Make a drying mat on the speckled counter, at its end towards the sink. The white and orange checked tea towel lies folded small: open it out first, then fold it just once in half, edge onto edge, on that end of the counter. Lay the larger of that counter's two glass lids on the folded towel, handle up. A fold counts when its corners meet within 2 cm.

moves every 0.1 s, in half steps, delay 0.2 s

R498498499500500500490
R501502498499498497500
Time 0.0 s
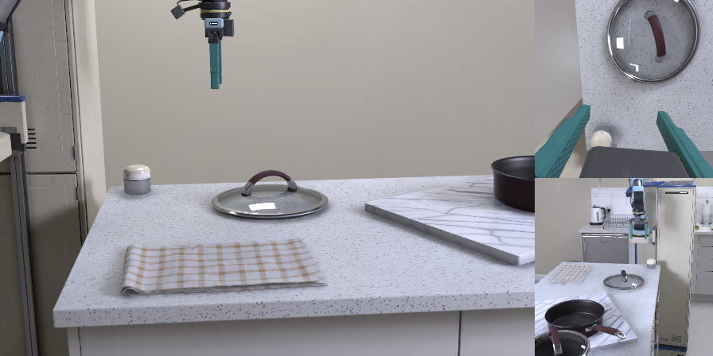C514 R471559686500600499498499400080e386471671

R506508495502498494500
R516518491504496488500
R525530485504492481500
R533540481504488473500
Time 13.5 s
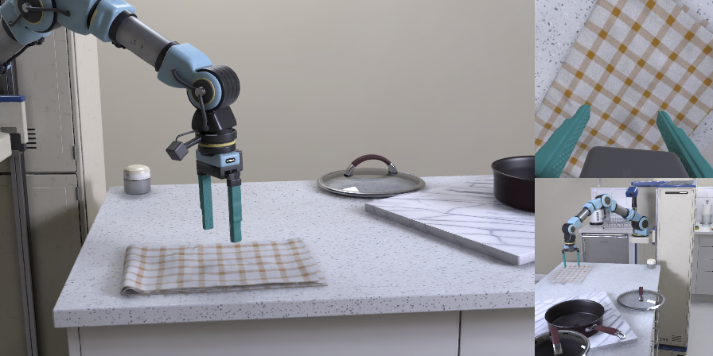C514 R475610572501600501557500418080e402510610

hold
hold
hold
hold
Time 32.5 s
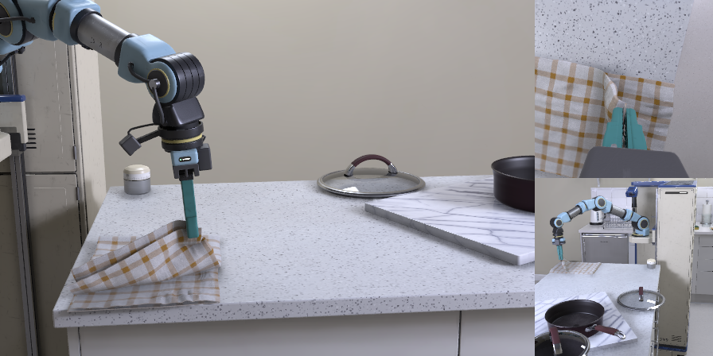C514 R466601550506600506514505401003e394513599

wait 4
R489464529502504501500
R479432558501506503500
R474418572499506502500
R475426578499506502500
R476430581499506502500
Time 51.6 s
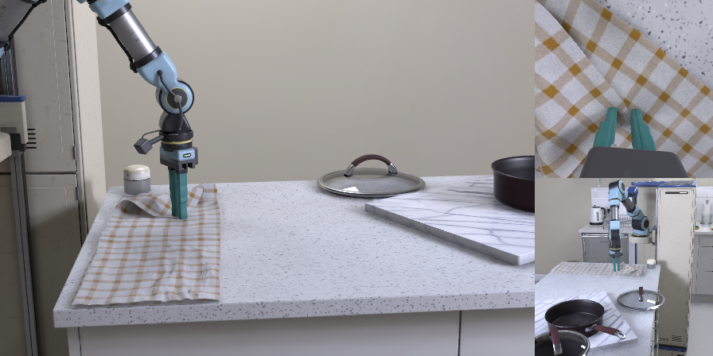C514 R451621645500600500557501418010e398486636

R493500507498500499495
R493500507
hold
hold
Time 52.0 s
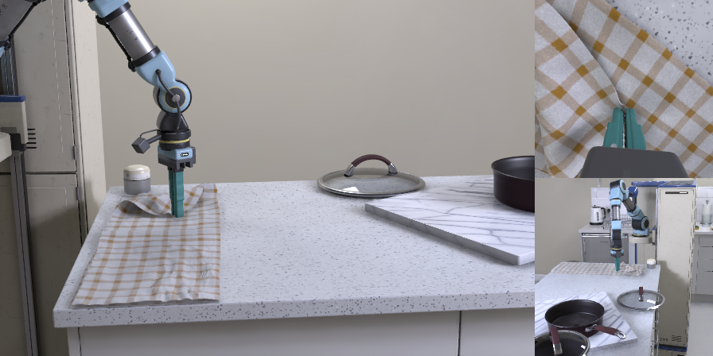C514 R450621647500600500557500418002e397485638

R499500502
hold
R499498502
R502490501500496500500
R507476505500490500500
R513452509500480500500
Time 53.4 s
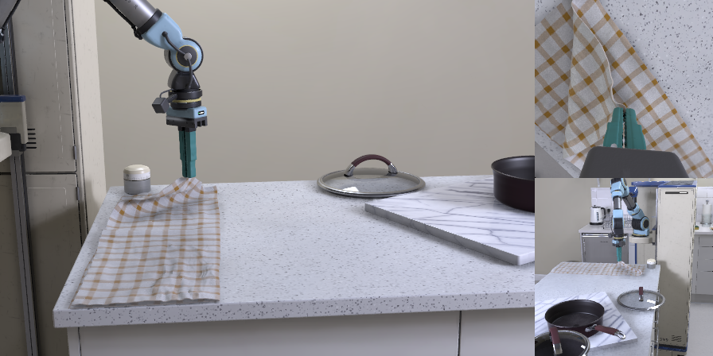C514 R457601651501600500579500438002e390479638

hold
hold
hold
hold
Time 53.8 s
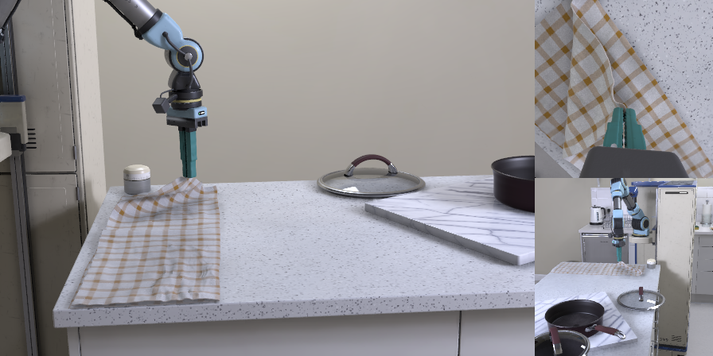C514 R457602652501600500579500438002e390479638

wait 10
R516466511500484500500
R534434521500468500500
R544422528499462497500
R549428531499462497500
R555434533499464497500
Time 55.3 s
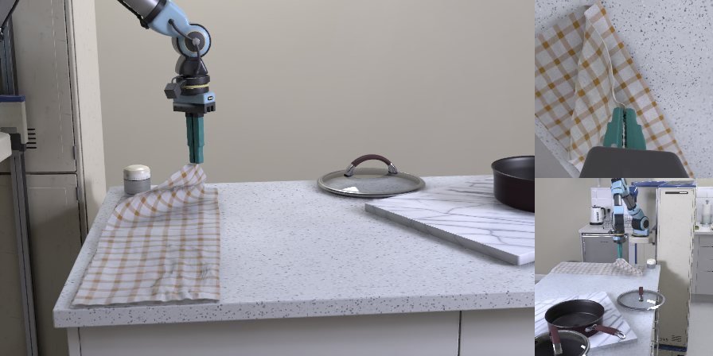C514 R463591655501600500589499454002e389478638

R558442536499464497500
R563452539499462497500
R569464541499462497500
R573478546498464496500
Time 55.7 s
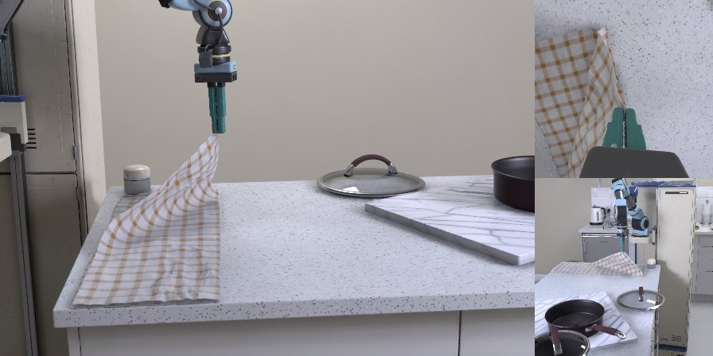C514 R476578663503600500598497481002e394481640

R575492547499464494500
R575508547499464494500
R572524543499464494500
R568538542499462494500e560566519
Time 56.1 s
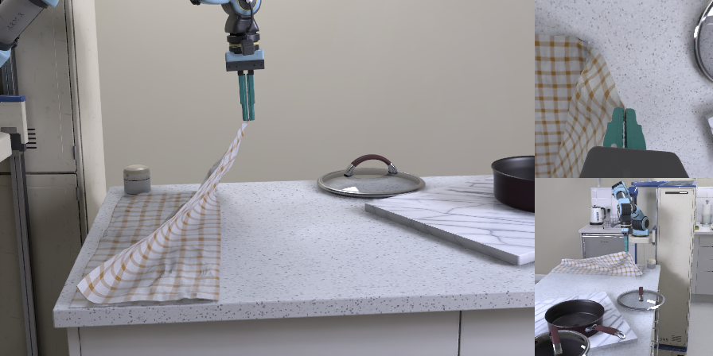C514 R493576673505600500599495509002e407492644

R564548537497462493500e555568519
R558558533497464493500
R552564534498464492500
R545570529498464492500
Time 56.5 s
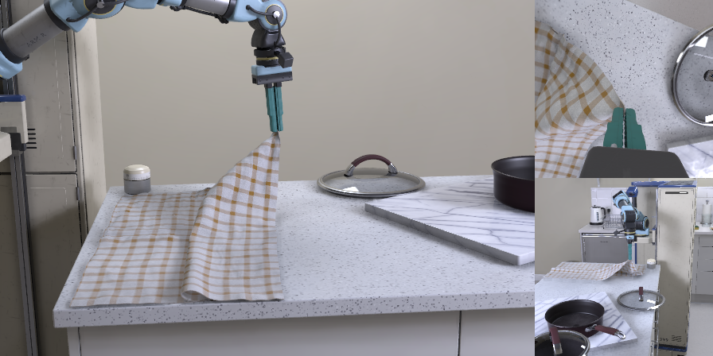C514 R507587682509600501593492536002e419507649

R541572526496464492500
R537574521496466492500
R533572518496466492500
R527568514496470492500
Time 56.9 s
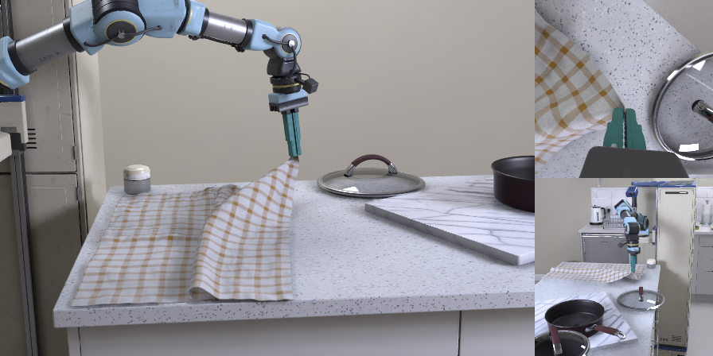C514 R517603687513599501579489560002e427520654

R521558512497474493500
R513542509499480494500
R508528506498488496500
R503512502499494497500
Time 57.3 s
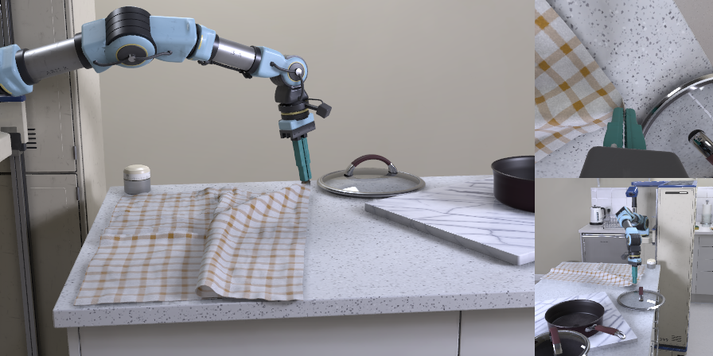C514 R522616690517599502565487575002e430530656

hold
hold
hold
hold
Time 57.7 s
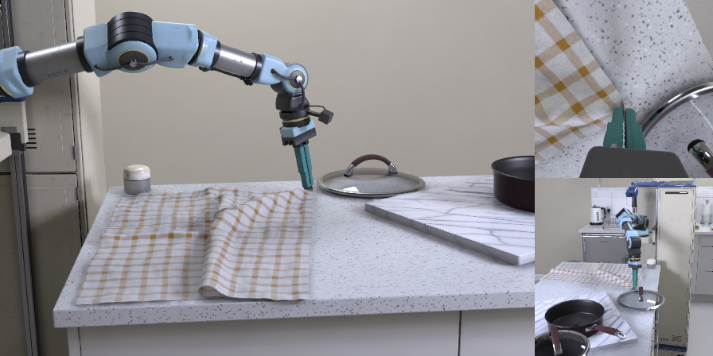C514 R522618691518598502563487577002e430531656

R498498499500500500516
hold
hold
hold
hold
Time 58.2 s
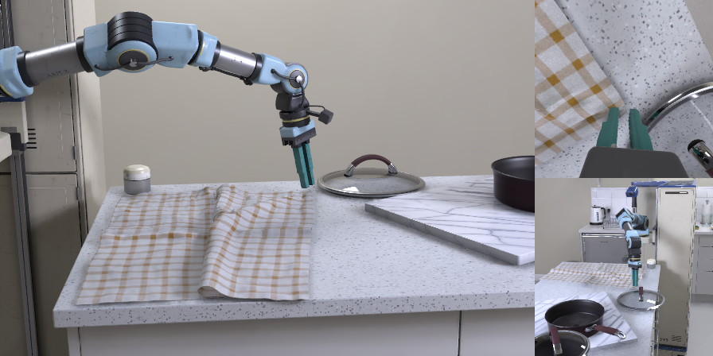C514 R522618690518598502563487577018e430531656

hold
R499498502
R504494508
R510486514
R513472516
R513460516
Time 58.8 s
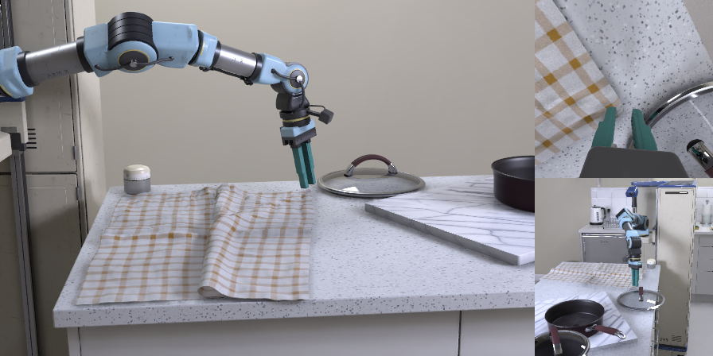C514 R523617692518598502563487577018e431532658

R506462512
R502472504
R500484500
hold
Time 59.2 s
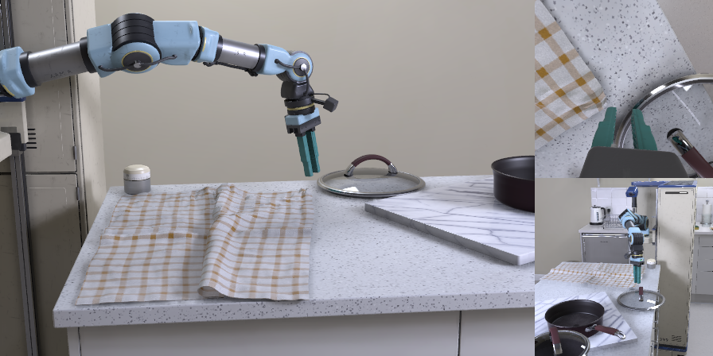C514 R525610694518598502563487577018e431531662

hold
hold
R497496493500504500540
R496494488503510499540
R494490477504520498540
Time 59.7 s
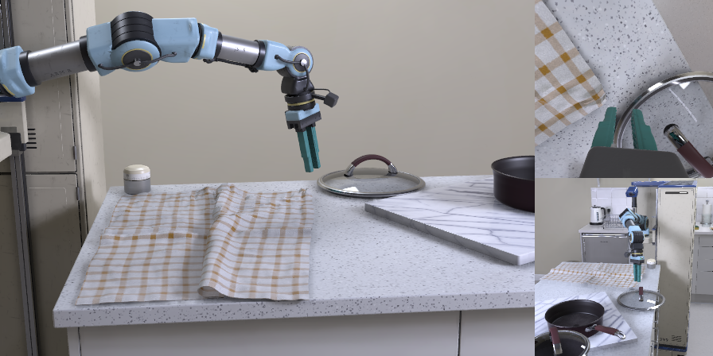C514 R525609694518598502563487577018e431531662

R492488465506526499540
R491486457506532499540
R490488454507534497533e487476459
R489488453507534497500
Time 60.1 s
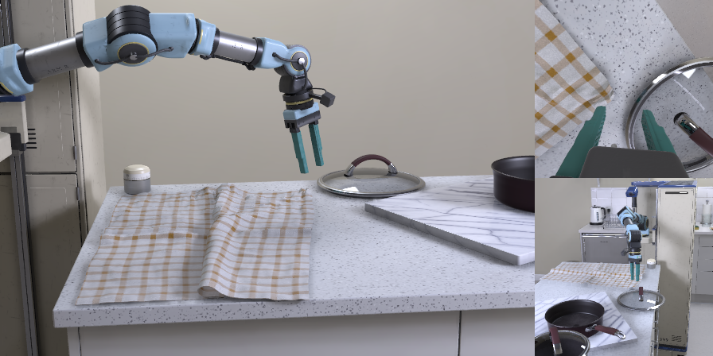C514 R524607688519598503574484565052e429526656

R489492453508536498500
R489492456508536498500
R489496453507536500500
R489498453506536499500
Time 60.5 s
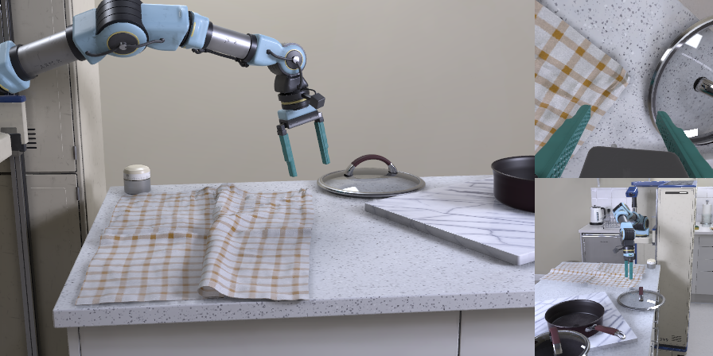C514 R522606677522598503590479539080e425520648

R490500454507534497500
R490498452507534497500
R489498453507536500500
R489496453508536498500
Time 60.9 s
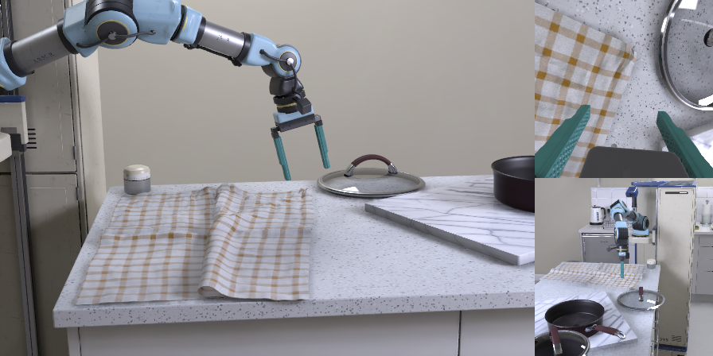C514 R520606668523597502596477516080e422516643

R490496454507534497500
R490498452506534499500
R490498454507536500500
R489498453507536497500
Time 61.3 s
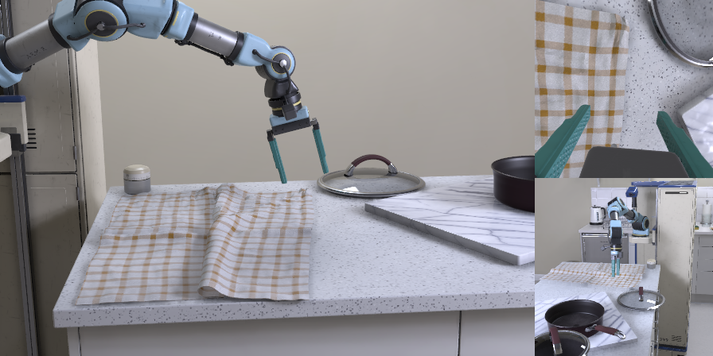C514 R518605658525597500596475488080e419513639

R489500453507534497500
R490498454507534497500
R490498454508536498500
R490496452508536498500
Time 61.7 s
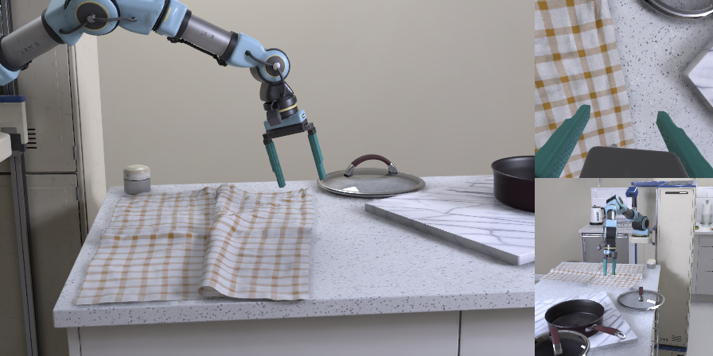C514 R516606648526597499589475462080e417510636

R489498453506534499500
R489498456506534499500
R490498454507536497500e490494483
R490498452507536497500
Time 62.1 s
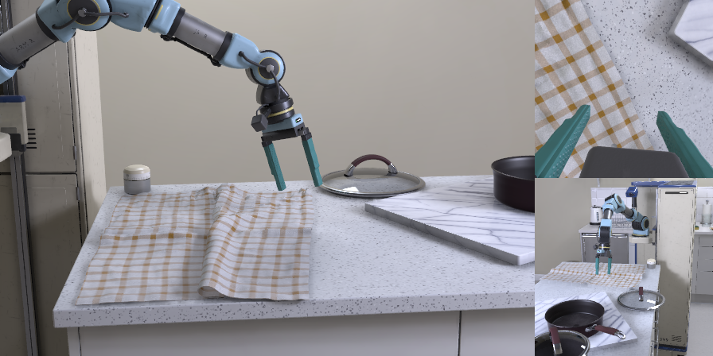C514 R514606638527596497575477438080e414508633

R489498453508534498500
R489498453508534498500
R490498452507536497500
R490498454506536499500
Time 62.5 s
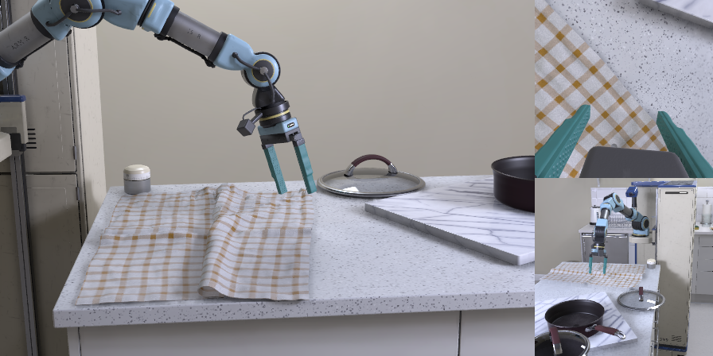C514 R512605626527596495553481417080e412507629

R489498456506536499500
R489498453507536497500
R490498454508534498500
R491498453508534498500
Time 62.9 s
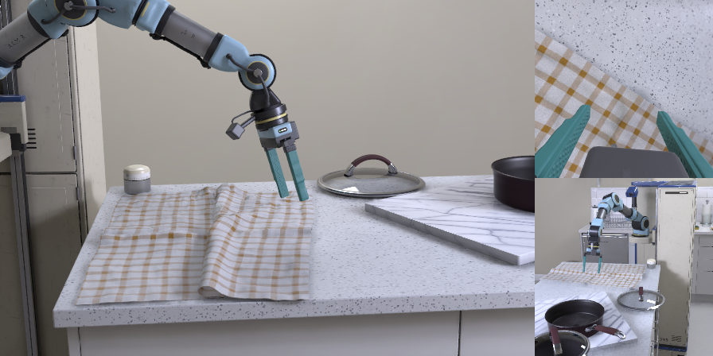C514 R510606617527596492531484406080e411506628

R490498454507534497500
R489498453507536497500
R489500456507536497500
R490506454506534499500
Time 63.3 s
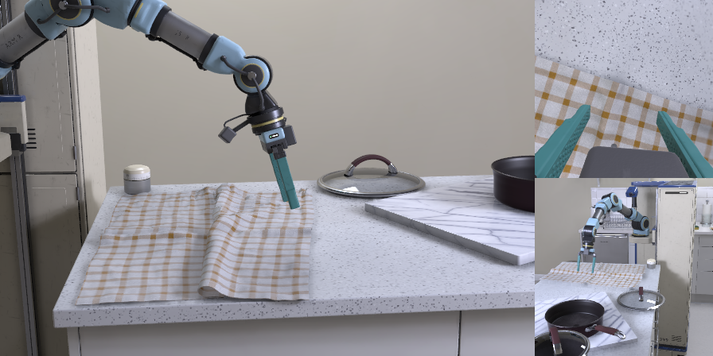C514 R508606607526596491505489401080e410506626

R491510457507534500500
R489514456508536498500
R490514459507536497500
R490516462506532499500
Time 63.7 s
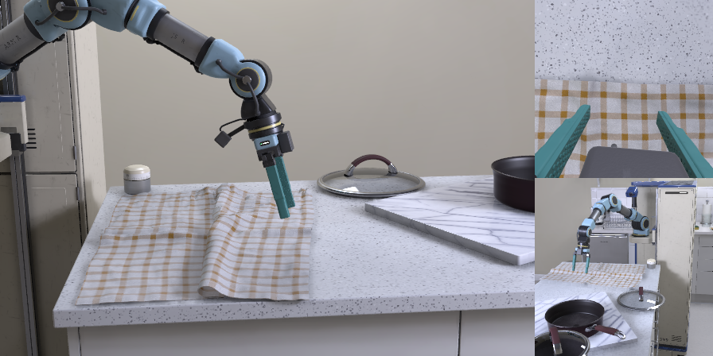C514 R506607597524596489478495403080e411509624

R491516467506528499500
R494512474504522498500
R499504484501514498500
R497500493
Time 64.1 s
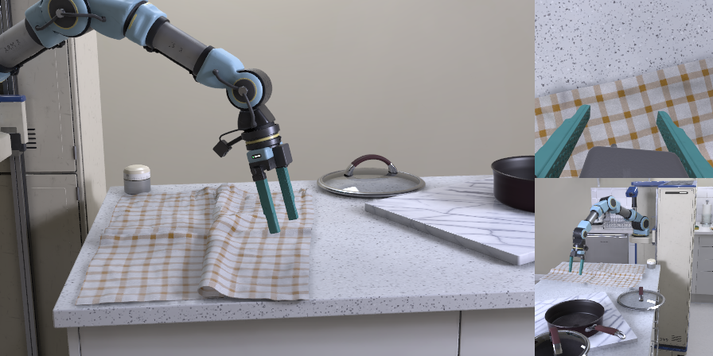C514 R504611588523597488455500411080e412512622

hold
hold
hold
R499512502
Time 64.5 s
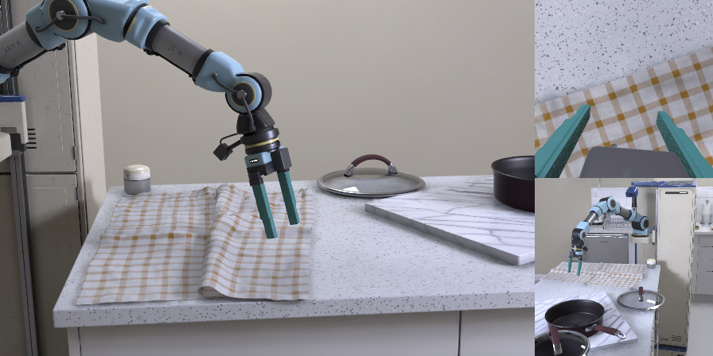C514 R504612587523597487452500412080e412512622

R499526502
R499534502
R500532500
R499528502
R499520502
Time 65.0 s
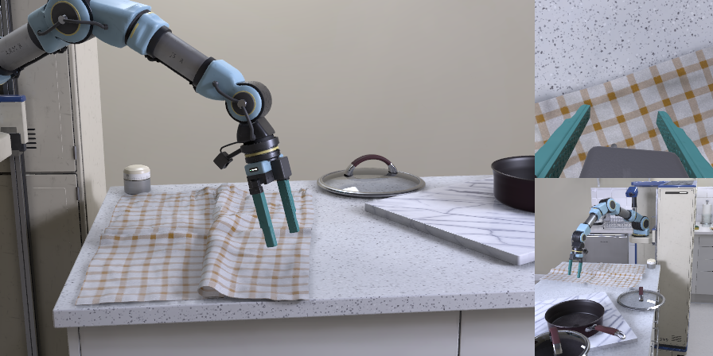C514 R504618588523597487452500412080e414516622

R499510502
hold
hold
R500502500
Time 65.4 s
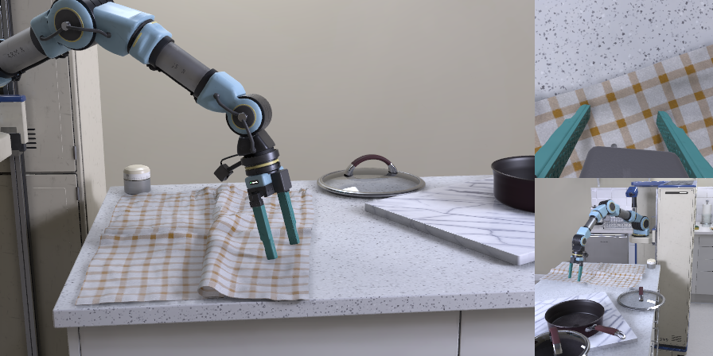C514 R504621588523597487452499412080e414517622

R500504500
hold
R497504501503500499500
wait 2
R509506501500498500500
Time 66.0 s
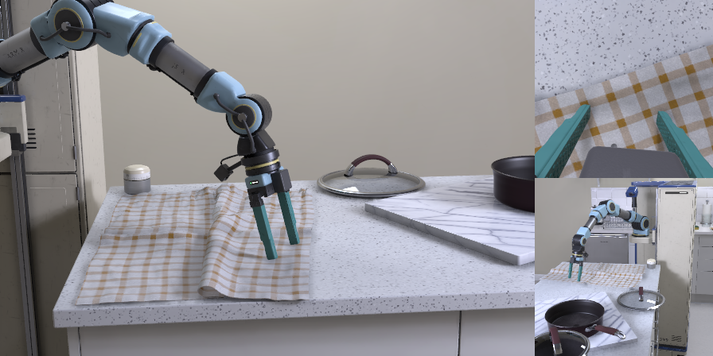C514 R504621588523597488452500412080e414517621

R521504505500496500500
R538504509503494499500
R552504509503490499500
R558504511501488498500
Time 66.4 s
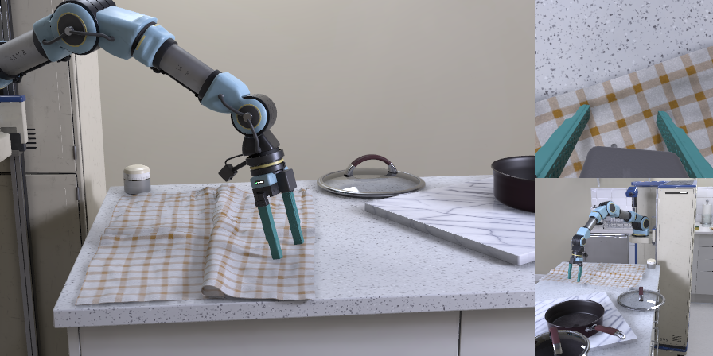C514 R508621588523597488455500411080e417522622

R556504510501490498500
R546502508501492498500
R530502506501494498500
R514502505
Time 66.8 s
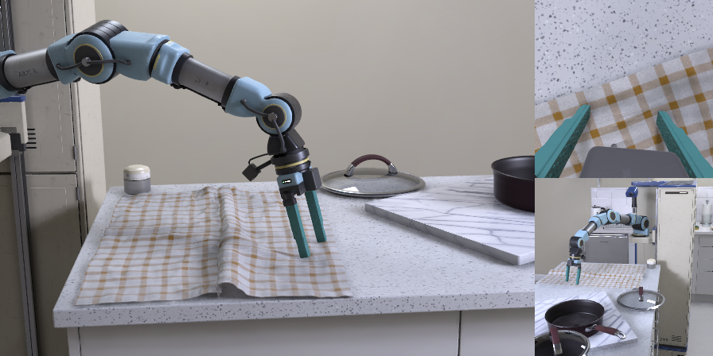C514 R520621590524597490461500408080e423536624

R505502503
hold
hold
R500490500
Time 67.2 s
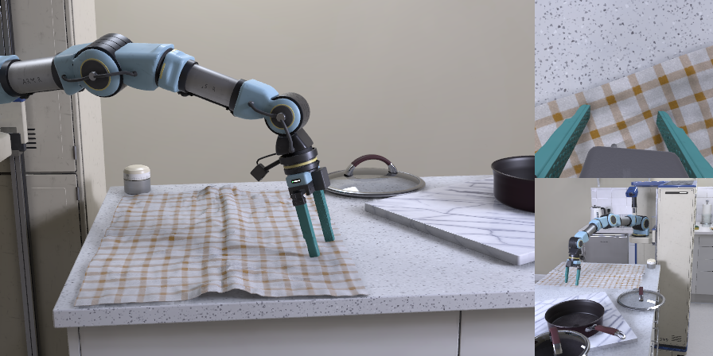C514 R522621591524597490462500407080e424539625

R498476499500500500490
R490450493500500500460
R475432487502502501460
R449436472503506502466
R428452457504508505500
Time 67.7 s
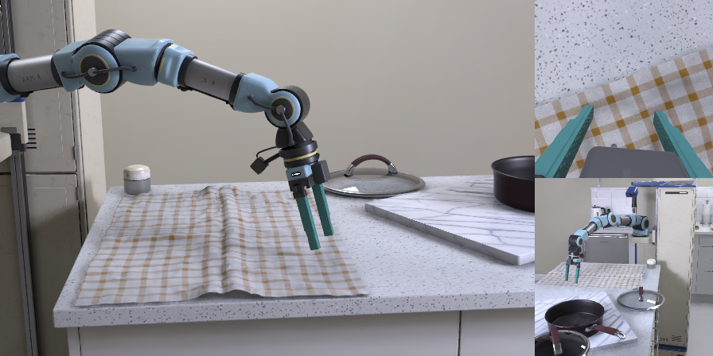C514 R521614589524597490462500407063e421532624

R414470448505508506500
R412486448505508506500e448444459
R410496447503510507500e449452462
R411498446503510507500
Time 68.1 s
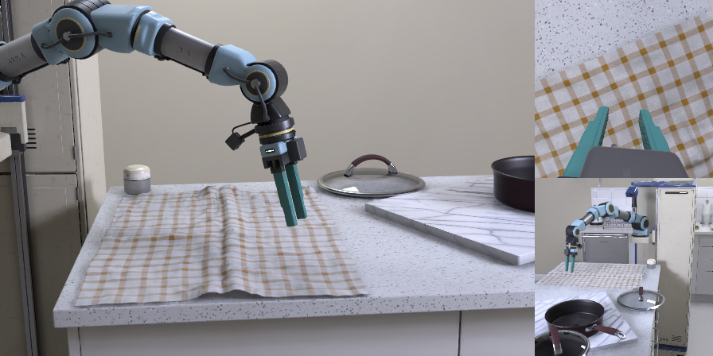C514 R505606580520598492457501410034e411516616

R410498447503508507500
R410498447504508505500
R410498447505508506500
R411498446504510508500
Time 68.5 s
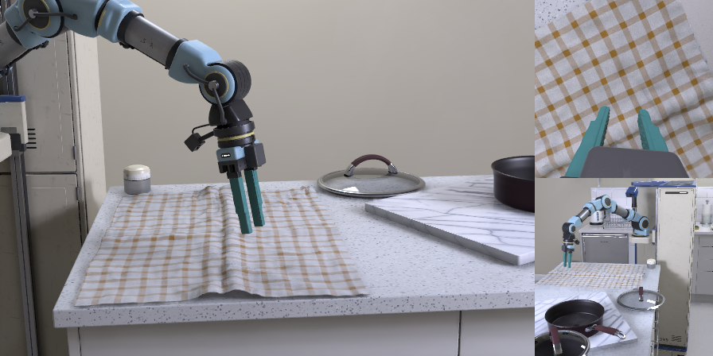C514 R486606568515599492451501413034e400507609

R411498446503510507500
R410498447504508505500
R410498447504508505500
R411498446503510507500
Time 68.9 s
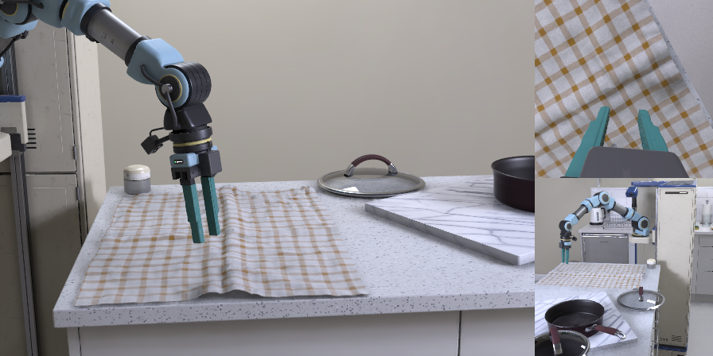C514 R466606556510599495445501417034e390503603

R410498447503510507500
R410500447504508505500
R411504446504508505500
R414512448503510507500
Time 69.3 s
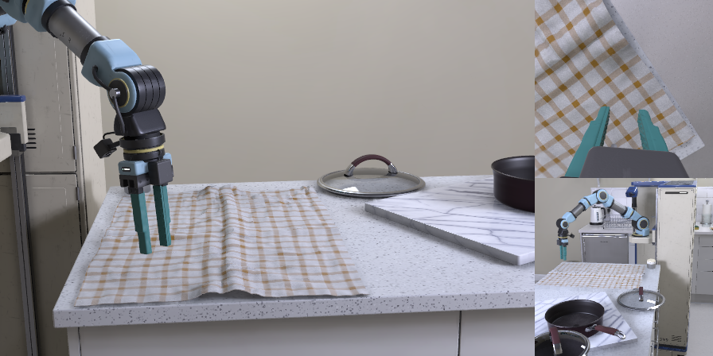C514 R446606545506600497439501421034e381500598

R423522454503508507500
R434530462504506505500
R453528472502506504500
R471518485501504503500
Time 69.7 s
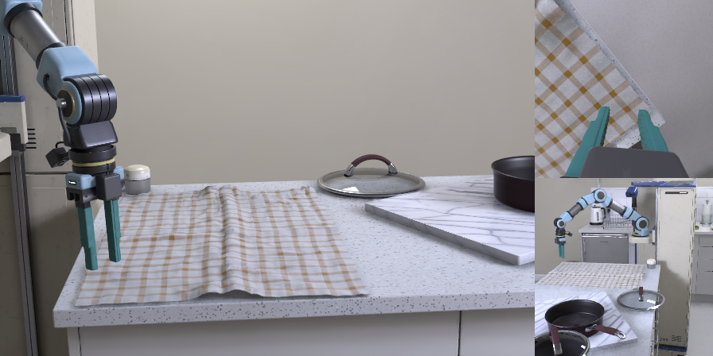C514 R429609534502600499434500425034e374503592

R487506494
hold
hold
hold
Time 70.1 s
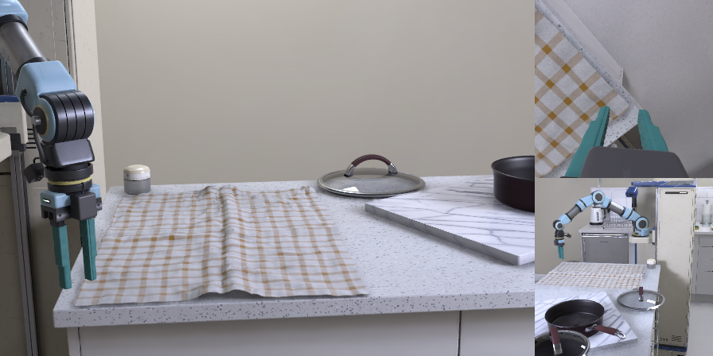C514 R423613531500600500433500426034e373504591

hold
hold
R501498503
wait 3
R498510503501500498496
R497522505
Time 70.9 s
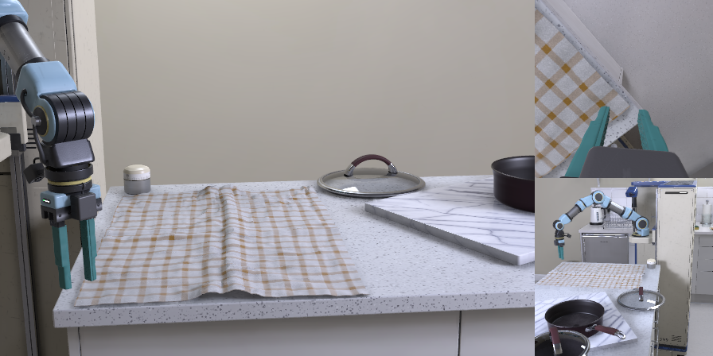C514 R424613531500600500433500426034e373504591

R495530504503500499500e493518485
R496532502501500498500
R497528501501500498500
R501520503
